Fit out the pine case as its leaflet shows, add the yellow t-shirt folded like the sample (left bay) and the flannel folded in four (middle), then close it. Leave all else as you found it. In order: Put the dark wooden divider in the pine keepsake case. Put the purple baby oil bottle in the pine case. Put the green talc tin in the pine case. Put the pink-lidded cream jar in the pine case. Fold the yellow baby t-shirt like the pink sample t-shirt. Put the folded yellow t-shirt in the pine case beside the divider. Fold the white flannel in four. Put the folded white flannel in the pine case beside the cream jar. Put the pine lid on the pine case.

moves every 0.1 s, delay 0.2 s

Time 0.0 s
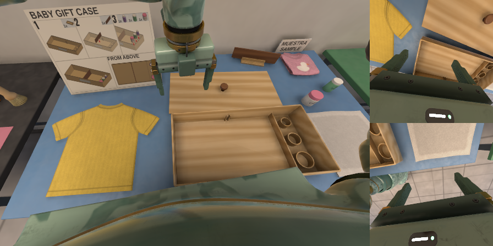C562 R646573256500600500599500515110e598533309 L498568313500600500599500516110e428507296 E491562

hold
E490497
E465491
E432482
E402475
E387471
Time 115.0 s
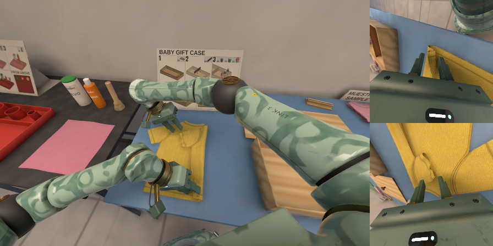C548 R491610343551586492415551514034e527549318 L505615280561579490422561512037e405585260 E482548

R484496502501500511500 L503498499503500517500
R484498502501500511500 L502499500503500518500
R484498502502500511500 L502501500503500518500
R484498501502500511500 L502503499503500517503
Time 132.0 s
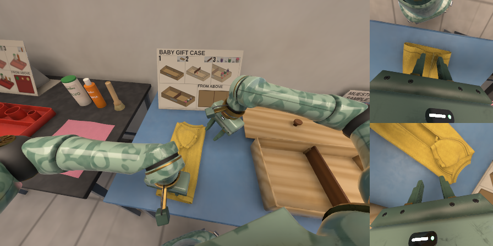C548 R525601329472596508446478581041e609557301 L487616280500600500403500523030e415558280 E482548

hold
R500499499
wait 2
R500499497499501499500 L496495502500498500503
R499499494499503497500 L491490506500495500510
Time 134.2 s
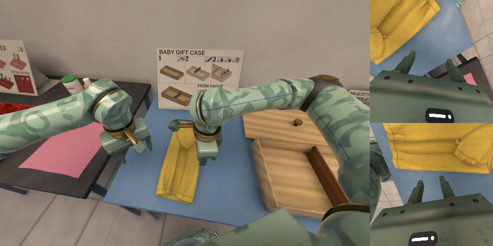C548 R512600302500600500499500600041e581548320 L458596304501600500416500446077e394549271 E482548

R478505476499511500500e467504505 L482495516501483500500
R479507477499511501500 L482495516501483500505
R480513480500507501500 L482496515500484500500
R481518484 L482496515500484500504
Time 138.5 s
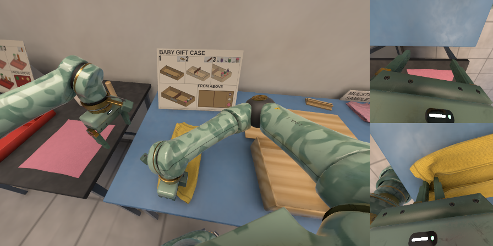C548 R489622287500600501523500597006e553564320 L439592321500600500464500407101e390547268 E482548

R501502503500500500500
R501502501
R501502500500500500490
hold
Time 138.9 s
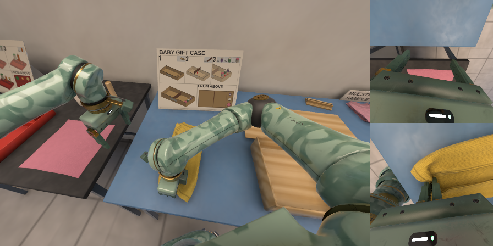C548 R490621288500600500523500597006e554564320 L439592321500600500464500407101e390547268 E482548

hold
hold
R501497500498500500500
R501492500495500501500
R501487501493500502500
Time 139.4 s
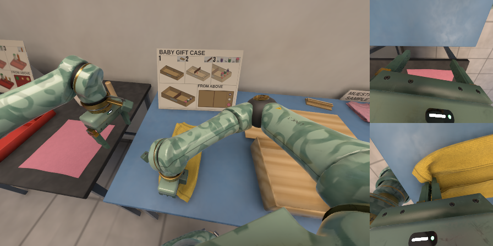C548 R490621288500600499523501597004e554564320 L439592321500600500464500407101e390547268 E482548

R502484503492501502500
R502483505491500502500
R502481507489500502500
R503478511486500503500
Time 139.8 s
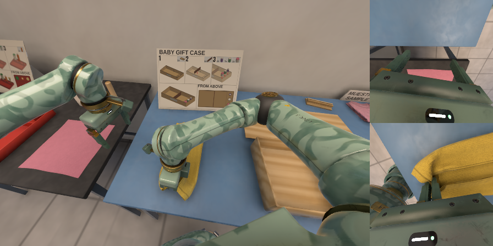C548 R490616289497599489523512597004e558562321 L439592320500600500464500407101e390547268 E482548

R504476514483500503500e521497499
R505476519481500504500
R505478522481500504500
R506482526483500504500
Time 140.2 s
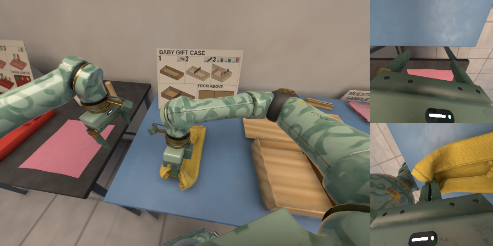C548 R492606294492594467522534591004e566559321 L439592321500600500464500407101e390547268 E482548

R507485530485500503500
R508489531486500503500
R507492530487500503500
R507496526490500502500
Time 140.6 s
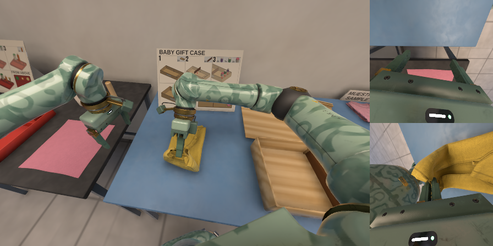C548 R495598307487582444519558580004e572558321 L439592320500600500464500407101e390547268 E482548

R506499523495500501500
R505502520498500500500
R504504517498500500500
R504505514
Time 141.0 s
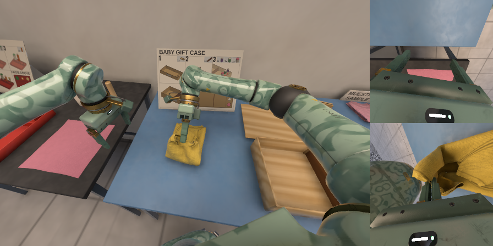C548 R498597318484573434517568572004e571556321 L439593320500600500464500407101e390547268 E482548

R503505511
R502503506500500500500
R501501502
hold
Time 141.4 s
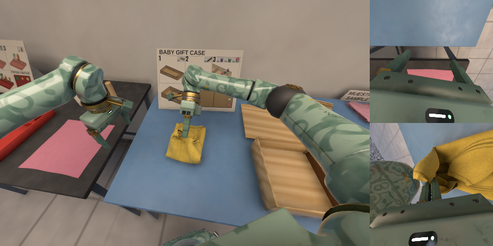C548 R499599324484572433516569570004e568556321 L439592320500600500464500407101e390547268 E482548

hold
R501502505
R503505510
R504507513
R504508515
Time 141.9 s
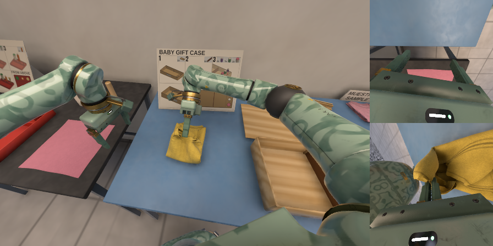C548 R500599325484572433516569570004e568556322 L439592321500600500464500407101e390547268 E482548

R504509515
R503510514
R503512514
R503512513
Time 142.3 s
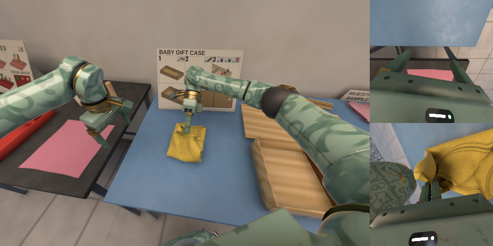C548 R501603332484572432516570570004e564557322 L439593320500600500464500407101e390547268 E482548

R503513512
R503513510
R502511508
R501509506
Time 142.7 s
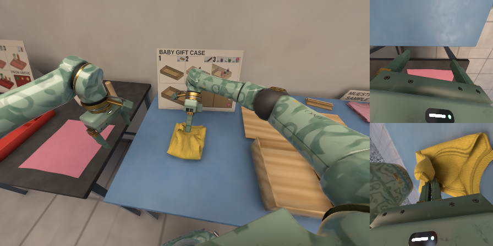C548 R503608338484572432516570570004e559559322 L439593320500600500464500407101e390547268 E482548

R501505503
hold
R500500500
hold
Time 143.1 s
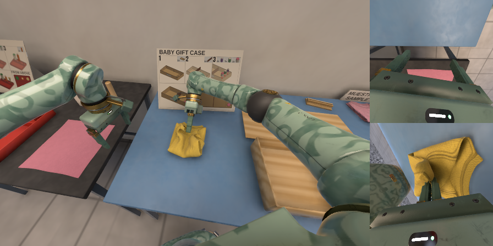C548 R504613341484572432516569570004e555560321 L439593320500600500464500407101e390547268 E482548

hold
hold
hold
hold
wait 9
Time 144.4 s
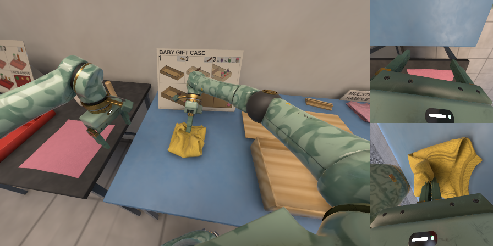C548 R504613341484572433516569570004e555560321 L439593320500600500464500407101e390547268 E482548

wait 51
R500495497
R500491495
R499488493
R498488491
R498487489
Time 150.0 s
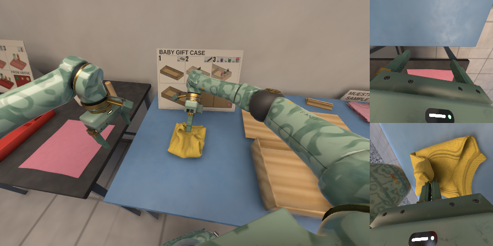C548 R503610340484572433516569570004e557560321 L439593320500600500464500407101e390547268 E482548

R498486486
R497485484
R496484481500500500500
R494481476502500499500
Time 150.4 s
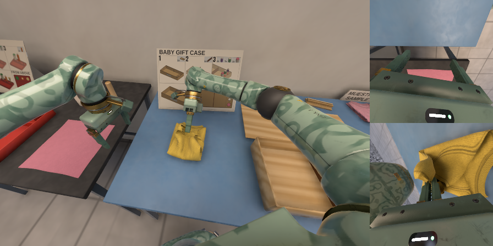C548 R502605334484572433516569571004e562558322 L439593320500600500464500407101e390547268 E482548

R493480472503500499500
R492482468502500500500
R492485465503500500500
R492493465507500498500
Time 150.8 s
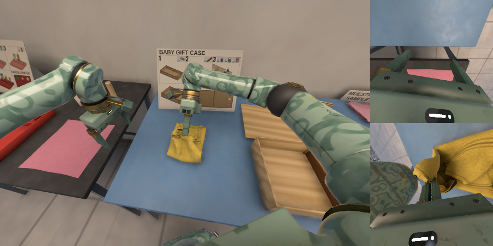C548 R499597324485575436517566573004e568555322 L439593321500600500464500407101e390547268 E482548

R492500466510500497500
R492505467513500497500e500504499
R493509468515500497500
R493512470516500497500
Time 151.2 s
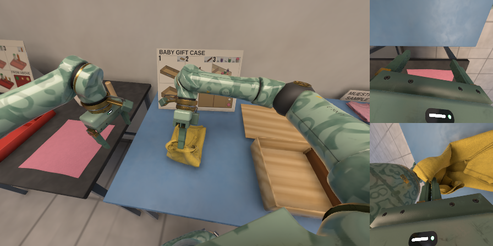C548 R495595309488583446520556581004e572554321 L439593321500600500464500407101e390547268 E482548

R494513473515500497500
R494515476514500497500
R494518479515500497500
R495519482514499497500
